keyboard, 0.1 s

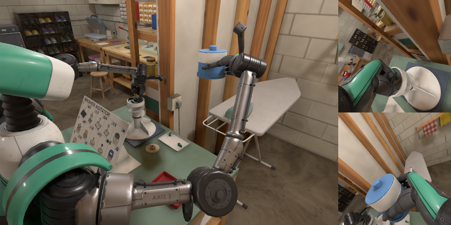R 172 215 725, -60 37 71, 76 1 64, 91, tips 15 -11 123, 20 96 126, 4 95 126, -13 93 122, -28 94 107. L -167 503 1023, -17 99 -3, 19 0 -98, 0, tips 15 -35 124, 16 -56 126, 6 -44 69, -9 -40 61, -21 -40 55. Base. Camera 738, 0 50 87, 100 0 0

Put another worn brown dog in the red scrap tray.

R> x15 L> r6 x1
